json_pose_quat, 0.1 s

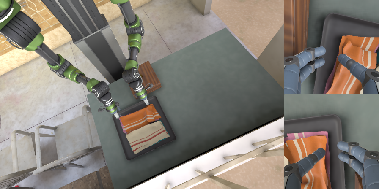R 376 -87 85, 2 1 -100, -100 7 -2, 23, tips 0 -20 146, 12 19 146, -12 20 146. L 385 109 85, 2 0 -100, 100 7 2, 23, tips 0 21 145, 12 -19 146, -12 -20 146. Base. Camera 813 119 1081, -43 -1 -90, 41 89 -20
{"right": {"position": [0.376, -0.087, 0.085], "rotation": [0.010, -0.683, 0.730, -0.006], "gripper": 0.023, "thumb": [0.000, -0.020, 0.146], "index": [0.012, 0.019, 0.146], "middle": [-0.012, 0.020, 0.146]}, "left": {"position": [0.385, 0.109, 0.085], "rotation": [0.008, 0.682, 0.731, 0.009], "gripper": 0.023, "thumb": [0.000, 0.021, 0.145], "index": [0.012, -0.019, 0.146], "middle": [-0.012, -0.020, 0.146]}, "base": [0.000, 0.000, 0.000]}

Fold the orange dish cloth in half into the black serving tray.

{"right": {"position": [0.376, -0.087, 0.100], "rotation": [0.002, -0.684, 0.730, -0.002], "middle": [-0.012, 0.020, 0.147]}, "left": {"position": [0.385, 0.109, 0.099], "rotation": [0.004, 0.682, 0.731, 0.001], "gripper": 0.024, "thumb": [0.000, 0.022, 0.146], "index": [0.012, -0.020, 0.147]}}
